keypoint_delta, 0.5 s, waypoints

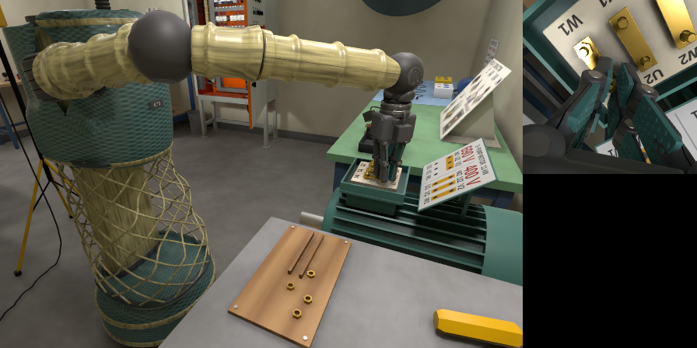R 296 331 664, 0 100 -1, 98 0 19, 8. Base. Camera 420, -1 44 90, 100 3 0

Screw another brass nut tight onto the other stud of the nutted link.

R500499499514501521486500481
